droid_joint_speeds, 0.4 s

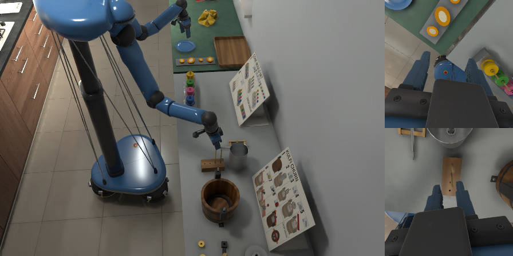R joints 54 18 84 11 -94 -50, 402 -597 205, 23 0 -97, -5 -100 -1, 26. L joints 10 25 90 0 -108 0, 590 306 295, 12 2 -99, 18 -98 0, 63. Torso joints 843. Base. Camera -139 -1566 1587, 25 61 -75, 92 -38 0

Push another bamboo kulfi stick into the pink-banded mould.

[0.01, 0.02, -0.10, -0.01, 0.09, 0.00, 0.72, 0.00, 0.00, 0.00, 0.00, 0.00, 0.00, 0.33, 0.000, 0.000, 0.000, 0.000]
